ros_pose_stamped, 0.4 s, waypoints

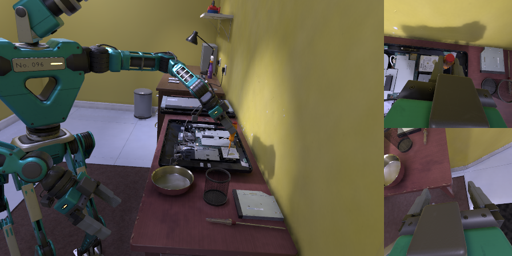R 581 -27 86, 48 57 -67, 72 -69 -6, 94. L 526 541 168, 53 46 -71, 65 -76 0, 24. Camera 1057 -265 549, -63 68 -38, 71 70 8
right_pose: {position: {x: 0.5815, y: -0.0270, z: 0.0857}, orientation: {x: -0.845, y: -0.349, z: -0.361, w: 0.186}}
right_gripper: {position: 0.0940}
left_pose: {position: {x: 0.5260, y: 0.5408, z: 0.1683}, orientation: {x: -0.868, y: -0.320, z: -0.356, w: 0.133}}
left_gripper: {position: 0.0236}

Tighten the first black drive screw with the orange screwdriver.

right_pose: {position: {x: 0.5814, y: -0.0269, z: 0.0856}, orientation: {x: -0.845, y: -0.349, z: -0.361, w: 0.186}}
left_pose: {position: {x: 0.5258, y: 0.5383, z: 0.1673}, orientation: {x: -0.719, y: -0.581, z: -0.296, w: 0.240}}
left_gripper: {position: 0.0000}
